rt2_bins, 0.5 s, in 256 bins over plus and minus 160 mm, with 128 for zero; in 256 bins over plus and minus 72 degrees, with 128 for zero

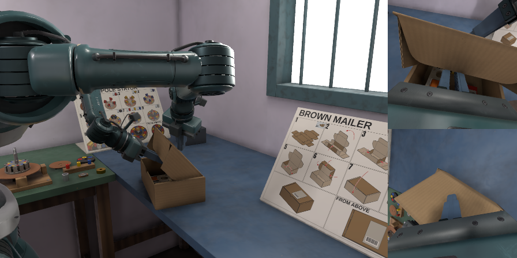R 511 -30 144, 24 39 -89, 39 -88 -28, 0. L 457 15 102, 80 -25 -54, -31 -95 -1, 12. Base. Camera -71 -804 451, 61 75 -25, 77 -64 -2

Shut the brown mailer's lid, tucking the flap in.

0 128 128 128 128 128 128 255 76 147 119 132 138 124 83 128 128 128
